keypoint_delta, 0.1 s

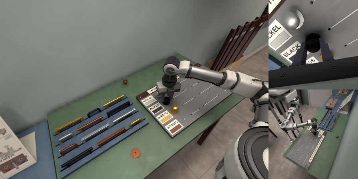R 133 564 466, 0 100 1, 99 0 13, 31. Base. Camera 613, -6 71 70, 100 8 0

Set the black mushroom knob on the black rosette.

R501500499510500520493500477 B500500500
